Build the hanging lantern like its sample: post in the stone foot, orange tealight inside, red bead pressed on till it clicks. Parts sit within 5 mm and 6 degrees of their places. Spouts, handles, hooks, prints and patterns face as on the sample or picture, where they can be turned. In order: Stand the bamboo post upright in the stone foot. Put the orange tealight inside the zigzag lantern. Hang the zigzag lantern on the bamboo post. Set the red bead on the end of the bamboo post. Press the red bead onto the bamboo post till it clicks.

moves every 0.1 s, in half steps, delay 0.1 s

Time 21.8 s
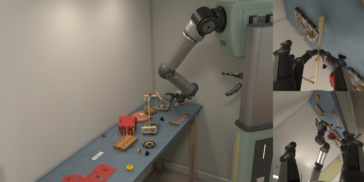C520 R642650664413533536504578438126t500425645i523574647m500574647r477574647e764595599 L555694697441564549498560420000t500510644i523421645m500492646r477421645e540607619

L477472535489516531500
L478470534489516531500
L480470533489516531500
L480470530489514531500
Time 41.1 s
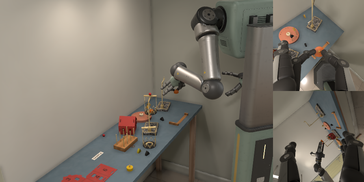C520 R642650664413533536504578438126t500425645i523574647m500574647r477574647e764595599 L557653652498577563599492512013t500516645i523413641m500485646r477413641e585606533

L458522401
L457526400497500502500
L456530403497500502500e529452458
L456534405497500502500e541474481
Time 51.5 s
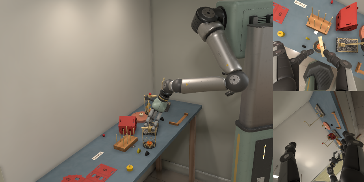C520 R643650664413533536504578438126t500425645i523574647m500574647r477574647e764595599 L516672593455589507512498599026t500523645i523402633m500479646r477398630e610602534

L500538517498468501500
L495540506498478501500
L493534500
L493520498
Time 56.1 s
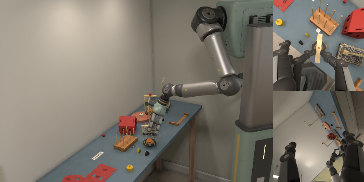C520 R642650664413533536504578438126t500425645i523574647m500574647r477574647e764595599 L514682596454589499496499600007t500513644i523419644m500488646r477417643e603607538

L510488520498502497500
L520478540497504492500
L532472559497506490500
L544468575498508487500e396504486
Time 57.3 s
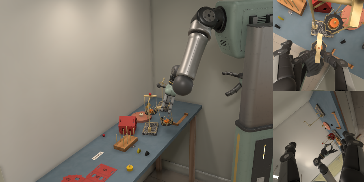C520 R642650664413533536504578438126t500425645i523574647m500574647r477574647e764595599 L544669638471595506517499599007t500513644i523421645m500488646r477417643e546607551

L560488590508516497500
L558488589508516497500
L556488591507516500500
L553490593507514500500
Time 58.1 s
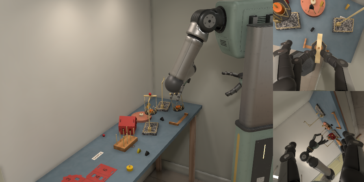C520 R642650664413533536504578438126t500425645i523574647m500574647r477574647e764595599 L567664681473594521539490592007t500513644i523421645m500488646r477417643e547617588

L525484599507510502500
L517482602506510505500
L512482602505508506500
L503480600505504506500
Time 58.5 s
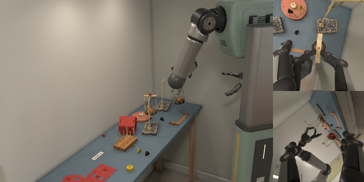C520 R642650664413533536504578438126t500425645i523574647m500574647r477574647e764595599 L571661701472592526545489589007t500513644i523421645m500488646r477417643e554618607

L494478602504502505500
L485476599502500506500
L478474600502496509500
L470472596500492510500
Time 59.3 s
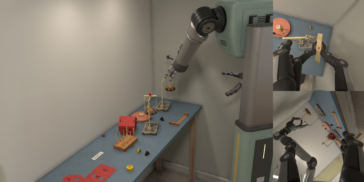C520 R642650664413533536504578438126t500425645i523574647m500574647r477574647e764595599 L560651743458589520537496593007t500513644i523421645m500488646r477417643e565602645

L470492490493480508500
L475500464496488505500e490500497
L480506450
L485510454
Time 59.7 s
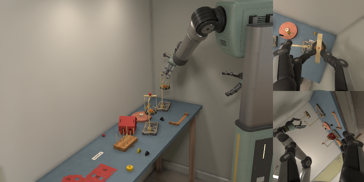C520 R643650664413533536504578438126t500425645i523574647m500574647r477574647e764595599 L554650740452587511527502596007t500513644i523421645m500488646r477417643e563601646

L489510468
L495506484
hold
L500500497
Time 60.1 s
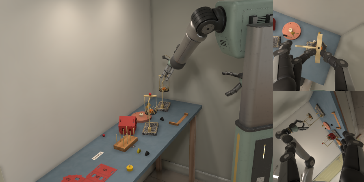C520 R642650664413533536504578438126t500425645i523574647m500574647r477574647e764595599 L552652735452587512527502596007t500513644i523421645m500488646r477417643e560603642

hold
hold
hold
hold
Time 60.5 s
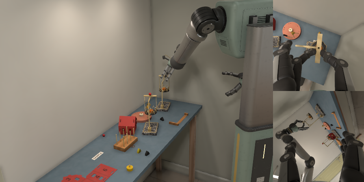C520 R642650664413533536504578438126t500425645i523574647m500574647r477574647e764595599 L552652735452587512527502596007t500513644i523421645m500488646r477417643e560603642

L499496496
hold
hold
hold
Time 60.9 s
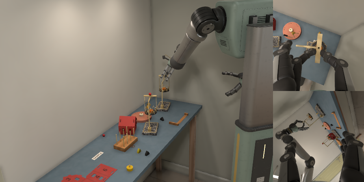C520 R642650664413533536504578438126t500425645i523574647m500574647r477574647e764595599 L552652734452587512527502596007t500513644i523421645m500488646r477417643e560603642

L499500498
L496504498
L498506497
L499508496
L500508497
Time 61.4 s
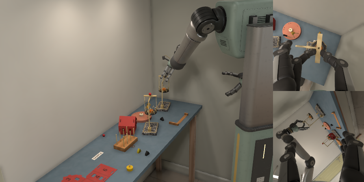C520 R642650664413533536504578438126t500425645i523574647m500574647r477574647e764595599 L552653734452587511527502596007t500513644i523421645m500488646r477417643e560603642

L499508498
L499508498
L499508498
L499508498
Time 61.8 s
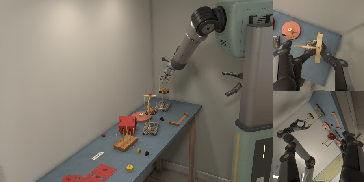C520 R642650664413533536504578438126t500425645i523574647m500574647r477574647e764595599 L552655735452587512527502596007t500513644i523421645m500488646r477417643e561604642

L499508498
hold
L499500498
hold
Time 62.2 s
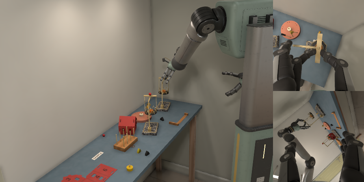C520 R642650664413533536504578438126t500425645i523574647m500574647r477574647e764595599 L552657735452587512527502596007t500513644i523421645m500488646r477417643e562604642

hold
Lt500487494m500523489
Lt500499500m500501500
Lt500501500m500499500
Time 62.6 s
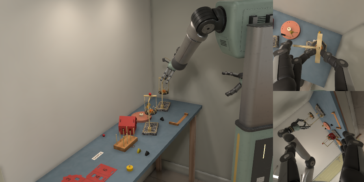C520 R642650664413533536504578438126t500425645i523574647m500574647r477574647e764595599 L552657735452587512527502596008t500513644i523421645m500487646r477417643e562604642

hold
Lt500501499
Lm500500499
Lt500505500i500498499m500496500r500499499
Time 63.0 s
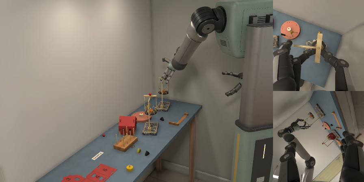C520 R642650664413533536504578438126t500425645i523574647m500574647r477574647e764595599 L552657735452587512527502596012t500515644i523421645m500485646r477417643e562604642

Lt500507501i500488493m500494500r500490494
Li500486492r500487492
Li500485490r500487492
L500492497i500487491m500499500r500492494
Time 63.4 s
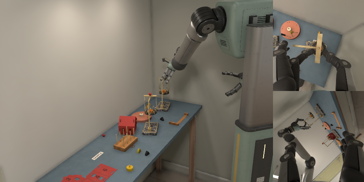C520 R642650664413533536504578438126t500425645i523574647m500574647r477574647e764595599 L552657735452587512527502596023t500521644i523408638m500480646r477406636e562604642

L502480496i500490492r500495496
L502470496503502500500r500496497
L501464494506504501500i500498498r500496496
L484466495510508503500i500496496r500496496
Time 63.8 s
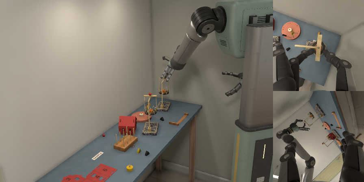C520 R642650664413533536504578438126t500425645i523574647m500574647r477574647e764595599 L552651734452587514528500596024t500522645i523402633m500480646r477401633e559603641

L450472497515512504500i500496496
L420482493515514506500
L400492488510512510500
L393502478501508512500
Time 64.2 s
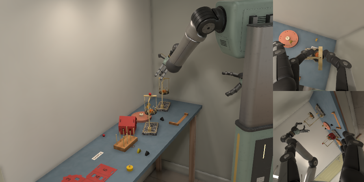C520 R642650664413533536504578438126t500425645i523574647m500574647r477574647e764595599 L537647733450582526537493593024t500522645i523402633m500480646r477402633e550606632

L396510468493502510500
L401512465487498510500i500496496
L410514468486496508500
L431510475489496506500
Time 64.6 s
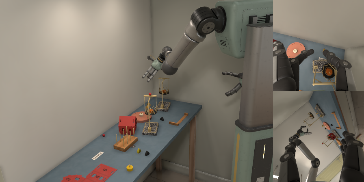C520 R642650664413533536504578438126t500425645i523574647m500574647r477574647e764595599 L516650727444581520537503593024t500522645i523402633m500480646r477402633e545606627

L453506481492498503500
L474500489i500496496
hold
hold
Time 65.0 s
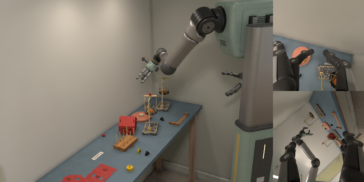C520 R642650664413533536504578438126t500425645i523574647m500574647r477574647e764595599 L509651725443580517536507593024t500522645i523402634m500480646r477402633e544606626

hold
Li500496496
hold
L502498499
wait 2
Li500496497
hold
Lm500500501
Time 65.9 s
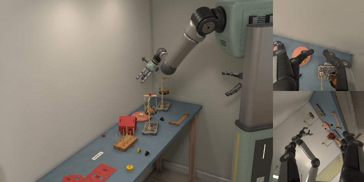C520 R642650664413533536504578438126t500425645i523574647m500574647r477574647e764595599 L509651725443580517536507593024t500522645i523402633m500480646r477402633e544605627

Lt500508503i500496496m500493503
Lt500525506m500475505
Lt500539504i500496497m500458502
Lt500544498i500497498m500456497
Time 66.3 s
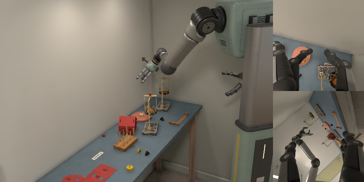C520 R642650664413533536504578438126t500425645i523574647m500574647r477574647e764595599 L509651725443580517536507593052t500535649i523401632m500465651r477402633e544605627

Li500497497m500469495
Lt500518496
Lt500511497i500498498
hold
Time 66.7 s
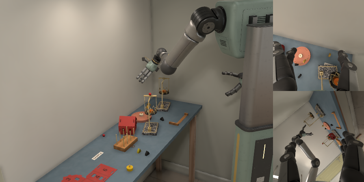C520 R642650664413533536504578438126t500425645i523574647m500574647r477574647e764595599 L509651725443580517536507593125t500570647i523400631m500427647r477402633e544605627

L500500497t500502499i500497498m500501500
L497502492t500496499m500505500
L489506486t500492499m500508500
L482510476t500490499m500510499
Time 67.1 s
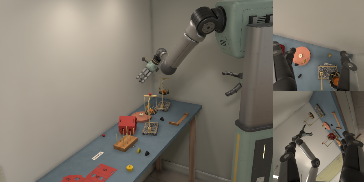C520 R642650664413533536504578438126t500425645i523574647m500574647r477574647e764595599 L509652724443580517536507593123t500571646i523398630m500430647r477402633e544606625

L476514468t500490499m500510499e489508468
L467520457501500502500t500492500m500510500
L459526446t500493500m500510500
L455530441t500494500m500511500
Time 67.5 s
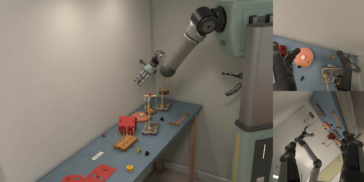C520 R642650664413533536504578438126t500425645i523574647m500574647r477574647e764595599 L503656717442580517536506593100t500560645i523398629m500443647r477402633e541609616

L453528441501502502500t500494500m500512500
L454530439t500493499m500512495
L454530439t500492500m500512491
L454528439t500492500m500511487
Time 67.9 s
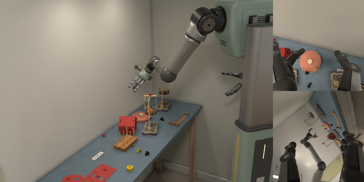C520 R642650664413533536504578438126t500425645i523574647m500574647r477574647e764595599 L492662704442580518537506593077t500553645i523397629m500458644r477402633e542613605

L456528438t500491497m500510488
L456528438501500502500t500491494m500509493
L456526438t500491491m500510497e505510451
L456526435t500491488m500506499e505506454
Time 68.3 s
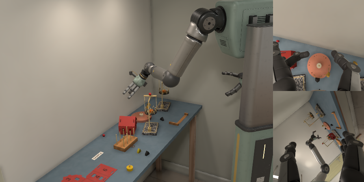C520 R642650664413533536504578438126t500425645i523574647m500574647r477574647e764595599 L481670689442579518537506593051t500541640i523397629m500473631r477402633e544616594

L455524434t500491489m500505500e509506456
L458524434t500490492m500503500e511506459
L459522436t500492496e509504463
L458522434t500493499
